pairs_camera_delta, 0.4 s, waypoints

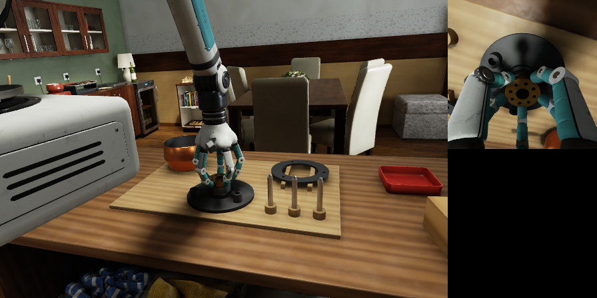R -13 74 793, 7 94 32, -52 -24 82, 52, tips 0 -34 146, 33 -11 146, 20 28 146, -20 27 146, -31 -11 146. Base. Camera 393, -7 -94 -32

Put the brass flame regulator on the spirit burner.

position x=+0 y=+3 z=+1 grip=+3 thumb thumb_x=+0 thumb_y=-2 thumb_z=+0 index index_x=+1 index_y=+0 index_z=+0 middle middle_x=+2 middle_y=+1 middle_z=+0 ring ring_x=+0 ring_y=+1 ring_z=+0 little little_x=-1 little_y=+0 little_z=+0 | base forward=+0 left=+0 turn_left=+0.0
